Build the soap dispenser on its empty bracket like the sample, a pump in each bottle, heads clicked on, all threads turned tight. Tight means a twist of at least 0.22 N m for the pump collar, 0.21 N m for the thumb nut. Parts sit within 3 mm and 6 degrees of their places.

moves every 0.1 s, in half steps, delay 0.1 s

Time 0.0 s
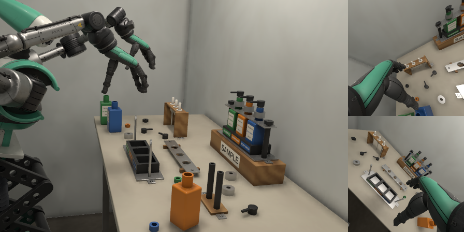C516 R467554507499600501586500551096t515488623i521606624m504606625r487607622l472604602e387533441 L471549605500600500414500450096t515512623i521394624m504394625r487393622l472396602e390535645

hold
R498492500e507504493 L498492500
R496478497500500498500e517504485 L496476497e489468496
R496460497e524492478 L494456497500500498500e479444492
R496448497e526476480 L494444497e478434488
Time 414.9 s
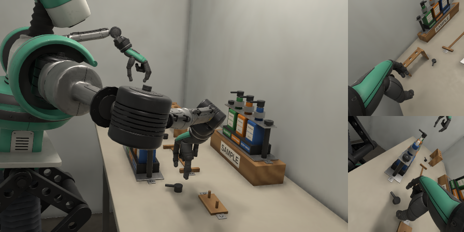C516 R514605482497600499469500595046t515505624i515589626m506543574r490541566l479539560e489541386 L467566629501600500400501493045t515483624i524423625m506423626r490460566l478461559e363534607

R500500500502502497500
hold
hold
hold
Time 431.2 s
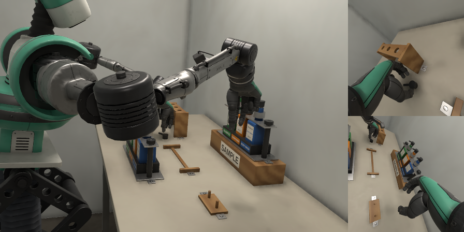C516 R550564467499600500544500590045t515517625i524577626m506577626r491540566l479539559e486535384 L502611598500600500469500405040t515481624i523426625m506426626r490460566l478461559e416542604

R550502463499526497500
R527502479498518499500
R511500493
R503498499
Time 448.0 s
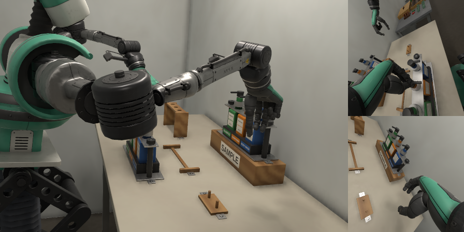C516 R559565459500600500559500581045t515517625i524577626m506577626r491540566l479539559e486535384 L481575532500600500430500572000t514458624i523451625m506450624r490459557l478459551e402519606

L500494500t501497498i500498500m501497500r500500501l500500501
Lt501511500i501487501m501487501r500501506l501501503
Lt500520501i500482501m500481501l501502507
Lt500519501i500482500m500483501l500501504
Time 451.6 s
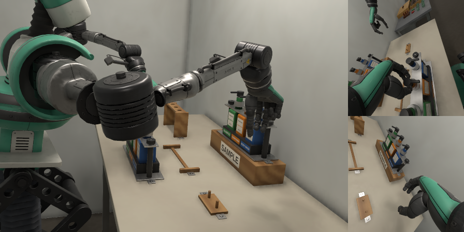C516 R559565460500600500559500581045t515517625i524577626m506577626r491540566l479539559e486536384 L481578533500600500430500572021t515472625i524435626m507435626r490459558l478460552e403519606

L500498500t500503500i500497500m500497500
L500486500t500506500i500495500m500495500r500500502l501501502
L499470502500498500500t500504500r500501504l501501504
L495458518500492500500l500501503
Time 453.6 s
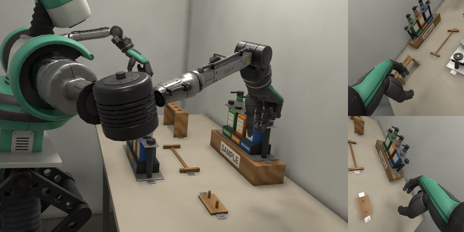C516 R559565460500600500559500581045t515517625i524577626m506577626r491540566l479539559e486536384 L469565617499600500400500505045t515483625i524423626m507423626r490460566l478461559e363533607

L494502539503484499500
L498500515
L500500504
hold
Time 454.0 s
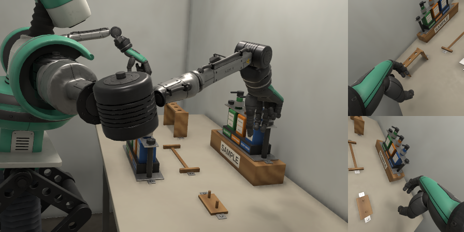C516 R559565460500600500559500581045t515517625i524577626m506577626r491540566l479539559e486536384 L467565628500600500400500493045t515483625i524423626m507423626r490460566l478461559e363533607

hold
hold
hold
hold
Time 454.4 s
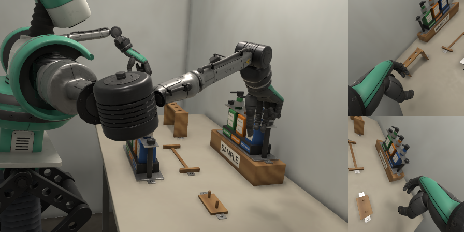C516 R559565460500600500559500581045t515517625i524577626m506577626r491540566l479539559e486536384 L467566628500600500400500493045t515483625i524423626m507423626r490460566l478461559e363533607

hold
hold
hold
hold
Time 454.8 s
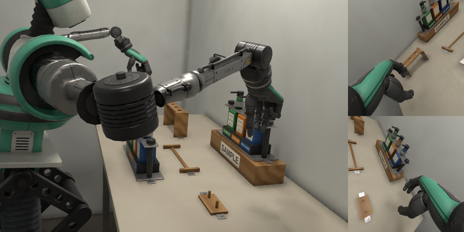C516 R559565460500600500559500581045t515517625i524577626m506577626r491540566l479539559e486536384 L467566628500600501400500493045t515483625i524423626m507423626r490460566l478461559e363533607

done
